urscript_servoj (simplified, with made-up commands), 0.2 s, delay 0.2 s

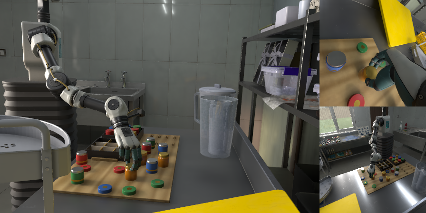R joints 22 43 47 11 -52 52, 409 -708 865, 0 0 -100, 37 -93 0, 34, tips 15 22 124, 24 70 125, 6 70 125, -10 41 57, -22 41 51. Torso joints 437. Base. Camera 315 -1646 1253, 20 96 -18, 98 -19 3
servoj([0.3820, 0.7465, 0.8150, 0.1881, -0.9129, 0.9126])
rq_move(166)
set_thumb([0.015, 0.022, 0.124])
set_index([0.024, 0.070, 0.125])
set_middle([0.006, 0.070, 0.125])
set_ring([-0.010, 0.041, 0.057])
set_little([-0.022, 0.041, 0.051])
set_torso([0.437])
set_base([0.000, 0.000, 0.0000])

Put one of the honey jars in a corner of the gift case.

servoj([0.1797, 0.8500, 1.1721, 0.2877, -1.0903, 1.0274])
rq_move(204)
set_thumb([0.016, 0.042, 0.119])
set_index([0.023, 0.061, 0.123])
set_middle([0.005, 0.061, 0.122])
set_ring([-0.010, 0.043, 0.056])
set_little([-0.021, 0.041, 0.052])
